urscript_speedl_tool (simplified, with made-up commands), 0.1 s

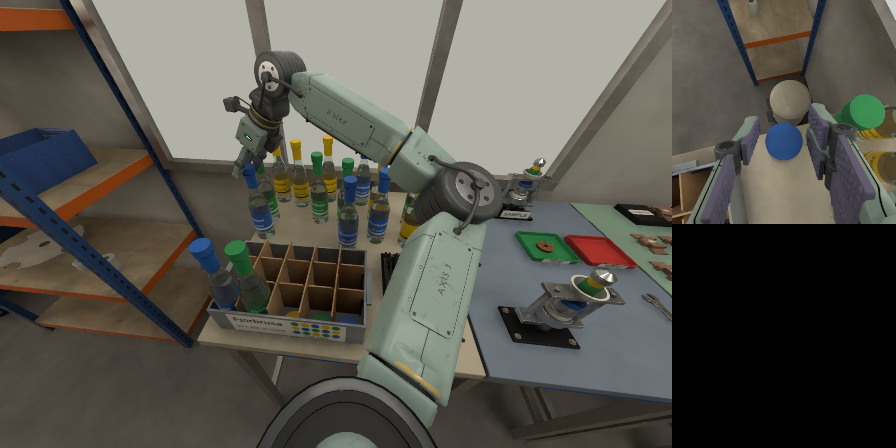R -227 270 514, -54 82 20, 34 0 94, 46. Base. Head 6 42. Camera 507, 0 67 74, 100 0 0

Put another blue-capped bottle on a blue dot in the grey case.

speedl(in_tool([-0.021, 0.001, 0.032, -0.03, 0.00, 0.03]), a=5)
rq_move(158)
set_base([0.000, 0.000, 0.00])
set_head([0.00, 0.00])
